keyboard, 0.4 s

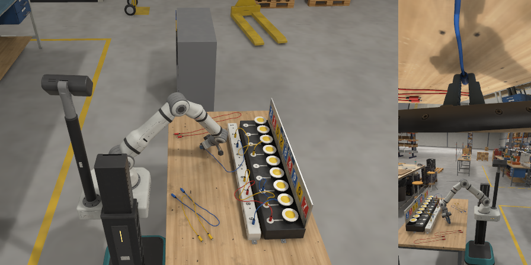R 42 1449 1716, -44 76 48, -73 0 -68, 12. Base. Camera 1480, 1 62 79, 100 -1 0

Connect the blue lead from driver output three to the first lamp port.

> d43 r71 w30 k12 q10 l13 x11
